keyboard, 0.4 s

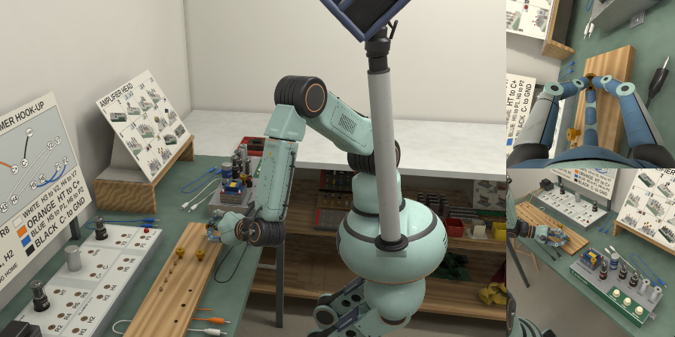R -125 750 1203, -59 38 71, 24 93 -29, 6, tips 0 -11 147, 10 5 147, -10 6 145. Base. Camera 1668, -1 42 91, 100 1 0

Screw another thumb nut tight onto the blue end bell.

> f14 x6
